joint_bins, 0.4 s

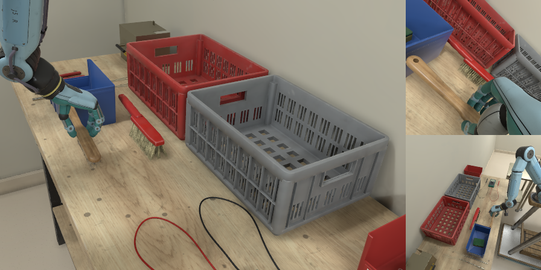R joints -5 37 43 139 62 -48 -38, 581 206 97, 0 0 -100, 100 9 0, 24, tips 16 26 124, 21 66 125, 4 66 125, -12 62 122, -27 62 109. Torso joints 750. Camera 384 -654 601, 46 72 -51, 86 -51 5

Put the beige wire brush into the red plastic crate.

137 95 137 125 164 152 97 25 128 128 128 128 128 128 128 128 128 128 128 128 128 128 128 128
